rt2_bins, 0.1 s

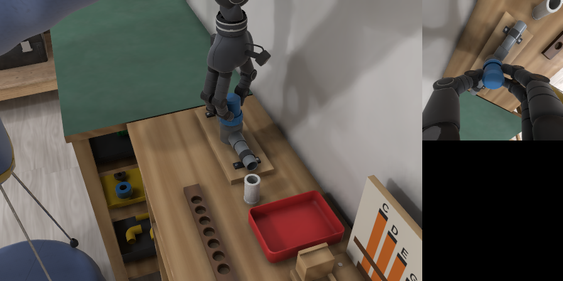R 607 -314 890, 0 1 -100, -96 -27 0, 30, tips 0 -27 176, 15 26 178, -15 25 178. Camera 152 -950 1466, 40 64 -66, 83 -56 -3

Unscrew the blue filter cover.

0 129 128 128 127 127 166 230 128 128 128 128 128 128 128 128 128
